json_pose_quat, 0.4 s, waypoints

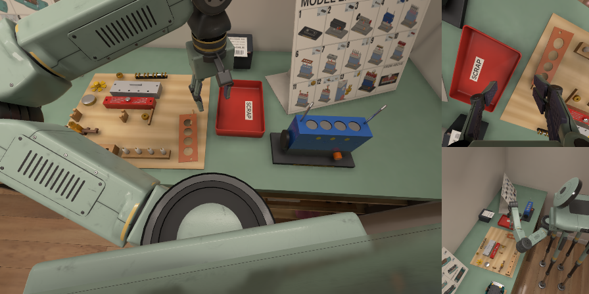R 560 -38 107, 6 -1 -100, -24 97 -2, 68. Base. Head -8 61. Camera 221 -9 449, 48 -7 -88, -15 -99 0
{"arm": {"position": [0.560, -0.038, 0.107], "rotation": [0.031, -0.119, 0.992, -0.008], "gripper": 0.068}, "base": [0.000, 0.000, 0.000], "head": [-0.146, 1.068]}

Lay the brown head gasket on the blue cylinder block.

{"arm": {"position": [0.505, 0.048, 0.064], "rotation": [0.035, 0.025, 0.999, -0.002]}}
